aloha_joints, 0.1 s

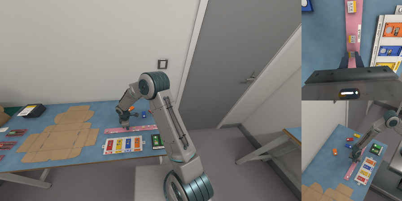R joints -22 43 21 105 -25 36 -40, 460 306 31, 0 0 -100, -99 -14 0, 20. Torso joints 537. Base. Camera 7 146 734, 73 -4 -68, -5 -100 0
[-0.378, 0.758, 0.363, 1.838, -0.429, 0.624, -0.705, 0.18, 0.537, 0.000, 0.000, 0.000]

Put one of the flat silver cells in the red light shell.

[-0.399, 0.717, 0.376, 1.857, -0.408, 0.642, -0.673, 0.16, 0.537, 0.000, 0.000, 0.000]
